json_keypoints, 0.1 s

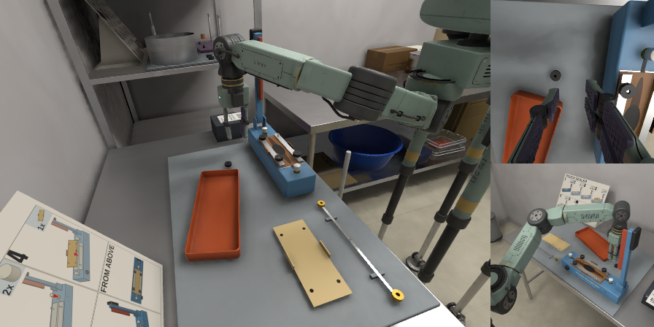R 783 -43 933, 1 0 -100, -95 -30 -1, 36. Base. Camera 749 674 1281, 2 -84 -55, -100 2 -6
{"arm": {"points": [782.3, -42.4, 1053.2, 810.4, -34.0, 933.4, 756.6, -51.2, 933.0]}, "base": [0.0, 0.0, 0.000]}

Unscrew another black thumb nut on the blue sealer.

{"arm": {"points": [731.7, -56.7, 1061.2, 758.5, -47.6, 941.2, 705.1, -65.7, 941.2]}, "base": [0.1, 0.0, 0.000]}
